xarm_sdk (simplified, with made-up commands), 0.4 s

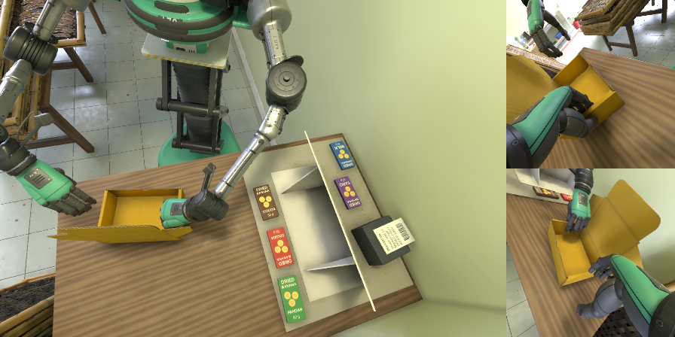R 553 -176 958, -5 6 -100, 58 81 2, 67, tips 15 6 124, 21 88 125, 4 87 125, -12 88 121, -27 88 109. L 561 81 887, -2 1 -100, -4 100 1, 3, tips 18 -40 123, 23 -59 125, 3 -57 125, -12 -56 121, -27 -55 109. Base. Camera 711 230 1606, -42 7 -91, -9 99 12
right.set_servo_cartesian([552.8, -176.2, 958.0, 179.0, -4.2, 144.5])
right.set_gripper_position(593)
right.move_thumb(14.6, 5.6, 124.4)
right.move_index(21.1, 87.8, 125.2)
right.move_middle(3.8, 87.3, 125.3)
right.move_ring(-12.2, 88.3, 121.4)
right.move_little(-26.7, 88.4, 109.4)
left.set_servo_cartesian([560.8, 80.7, 886.9, 179.6, -0.9, -177.8])
left.set_gripper_position(27)
left.move_thumb(17.8, -40.2, 123.3)
left.move_index(23.4, -59.1, 125.5)
left.move_middle(3.5, -57.4, 124.9)
left.move_ring(-12.4, -56.0, 120.7)
left.move_little(-27.5, -55.3, 108.7)
base.move(0.0, 0.0, 0.0)

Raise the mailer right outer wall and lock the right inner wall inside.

right.set_servo_cartesian([592.9, -199.6, 966.4, 179.3, -6.6, 126.9])
right.set_gripper_position(595)
right.move_thumb(14.7, 5.7, 124.4)
right.move_index(21.2, 87.7, 125.3)
right.move_middle(3.8, 87.8, 125.3)
right.move_ring(-12.2, 87.5, 121.8)
right.move_little(-27.0, 89.9, 109.4)
left.set_servo_cartesian([577.3, 81.9, 884.4, 179.9, -0.5, -175.1])
left.set_gripper_position(0)
left.move_thumb(18.4, -56.2, 116.3)
left.move_index(21.4, -49.1, 122.0)
left.move_middle(4.0, -51.9, 122.4)
left.move_ring(-11.9, -54.5, 120.1)
left.move_little(-26.6, -54.4, 108.4)
